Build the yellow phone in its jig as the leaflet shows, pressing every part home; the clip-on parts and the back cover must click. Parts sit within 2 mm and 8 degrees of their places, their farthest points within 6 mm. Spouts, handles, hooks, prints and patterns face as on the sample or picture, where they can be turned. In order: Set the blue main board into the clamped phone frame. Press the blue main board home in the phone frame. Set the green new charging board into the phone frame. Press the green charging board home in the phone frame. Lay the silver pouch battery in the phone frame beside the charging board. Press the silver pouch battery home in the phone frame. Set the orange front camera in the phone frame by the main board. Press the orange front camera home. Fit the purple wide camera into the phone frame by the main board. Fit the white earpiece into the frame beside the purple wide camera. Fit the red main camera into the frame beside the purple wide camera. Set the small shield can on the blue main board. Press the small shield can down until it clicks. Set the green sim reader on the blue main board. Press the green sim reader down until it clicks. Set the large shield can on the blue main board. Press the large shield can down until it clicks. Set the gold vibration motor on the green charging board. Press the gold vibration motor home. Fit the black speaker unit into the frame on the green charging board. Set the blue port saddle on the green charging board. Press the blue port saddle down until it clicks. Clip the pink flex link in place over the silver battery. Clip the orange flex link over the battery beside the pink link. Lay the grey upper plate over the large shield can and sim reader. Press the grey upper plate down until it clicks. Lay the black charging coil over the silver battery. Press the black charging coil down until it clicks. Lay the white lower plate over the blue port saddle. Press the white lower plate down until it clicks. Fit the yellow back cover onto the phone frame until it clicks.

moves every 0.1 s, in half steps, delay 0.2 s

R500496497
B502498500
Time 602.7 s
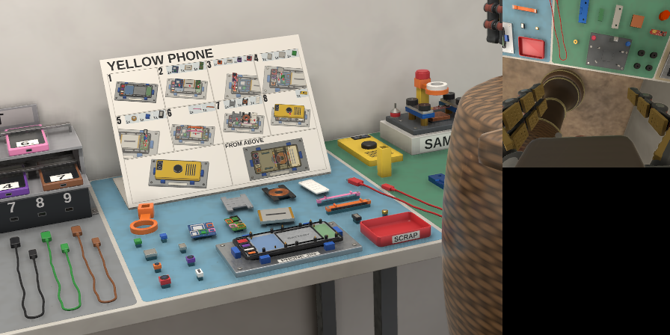C520 R610571579500600500587500549132e601425508

B508493500
R499498498 B517486500
B526479500
B532473500
B536469500
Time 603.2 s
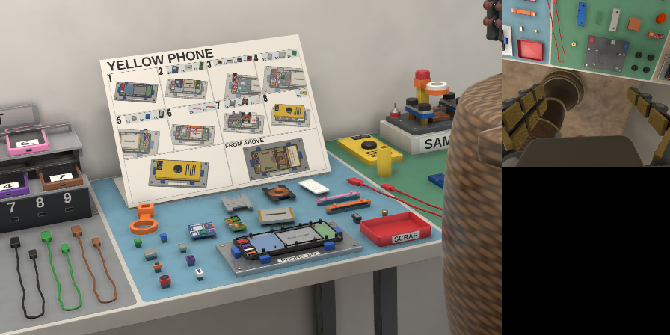C520 R611571585500600500587500549132e602426516

B538468500
B538469500
B534471500
B529475500
B522481500
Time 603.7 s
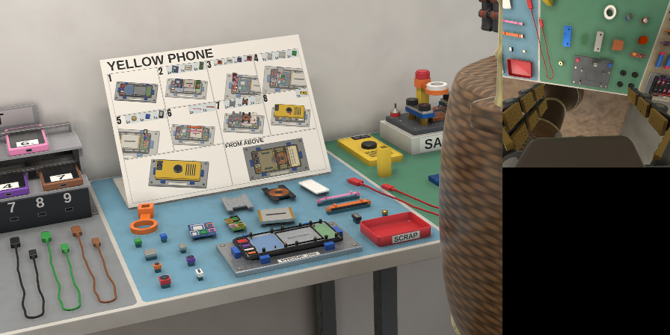C520 R616571608500600499587501549132e605425535

B514489500
hold
hold
hold
hold
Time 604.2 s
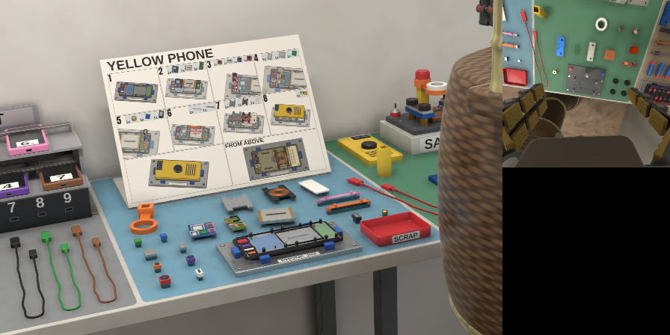C520 R617571618500600499587501549132e608425546

R501500504
hold
hold
hold
hold
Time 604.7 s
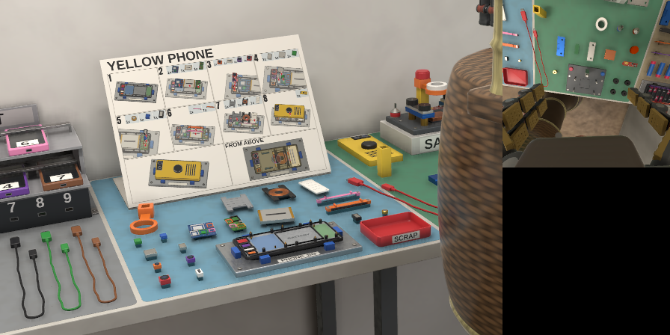C520 R617571618500600499587501549132e608425547

R492498494500500500460
R482502494500502500460
R467508491500502500460
R450512487500502500500
R431516479500504500460
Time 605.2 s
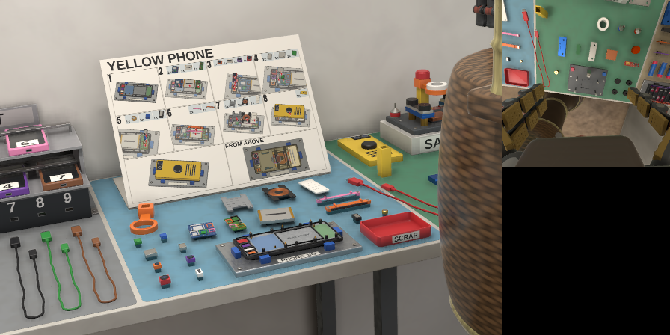C520 R615572617500600499588501548132e607425547

R416520476500506500460
R406524474501506502460
R400526473501506502460
R400526473501506502460
R399526472501506502500
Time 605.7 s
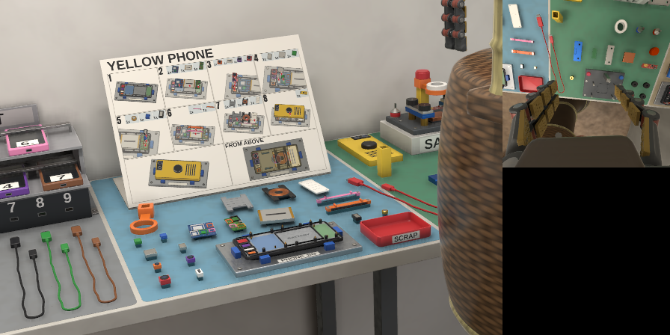C520 R594578612500600500590500544089e597427548

R399526472501506502500
R399526472500506503500
R399526475500506503500
R400528473500506503500
R399528475501506502500
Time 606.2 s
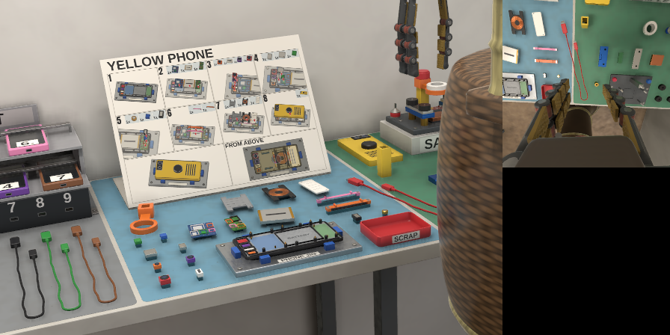C520 R571584606500600500592500539058e587429548

R399526475501506502500
R399526475500506503500
R400526473500506503500
R400528473500506503500
R399526475500506503500
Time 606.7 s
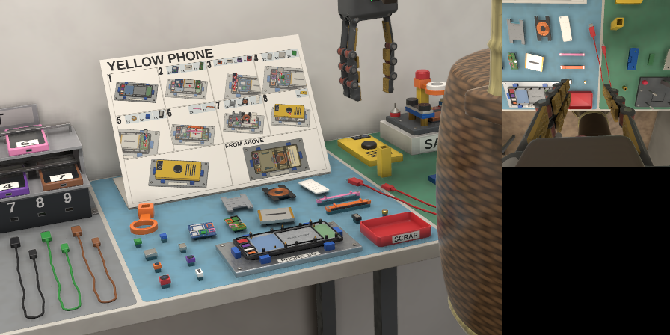C520 R543593599501600500594499534058e569435550

R400526476500506503500
R402526475500506503500
R402526475500506503500
R402526475500508503500
R401526478501506502500
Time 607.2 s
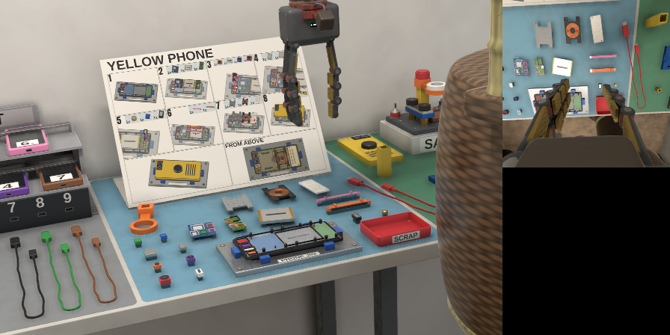C520 R520600594501600500596499529058e556441550

R403526476501506502500
R402526475500506503500
R402526475500508503500
R403526476500506503500
R406526477500506503500
